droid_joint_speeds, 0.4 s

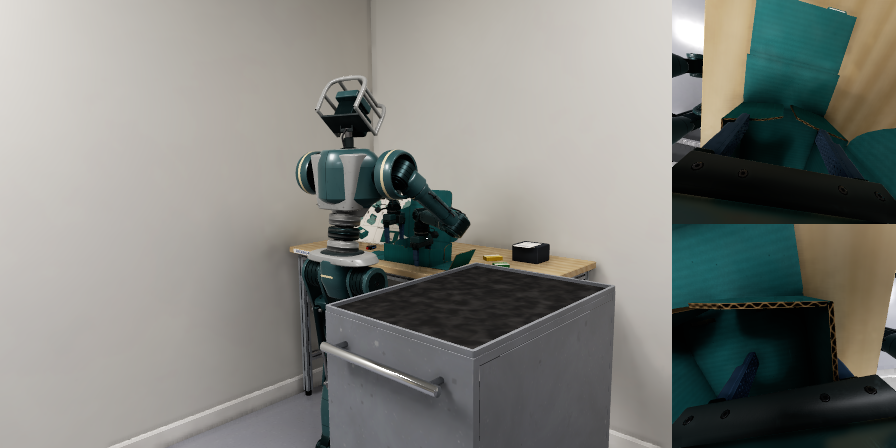R joints 45 22 -70 95 48 -92 154, 411 -64 13, 3 1 -100, -100 0 -3, 74. L joints 76 33 -94 96 -104 80 -27, 455 123 92, 2 0 -100, 100 -3 2, 92. Torso joints 495. Base. Camera -1516 -1424 533, 71 69 -14, 70 -72 -3

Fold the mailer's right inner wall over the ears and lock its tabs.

[0.00, 0.00, 0.00, -0.01, 0.00, 0.00, 0.00, 0.36, -0.02, -0.01, -0.01, -0.04, -0.01, -0.02, -0.02, 0.29, -0.001, 0.000, 0.000, 0.000]
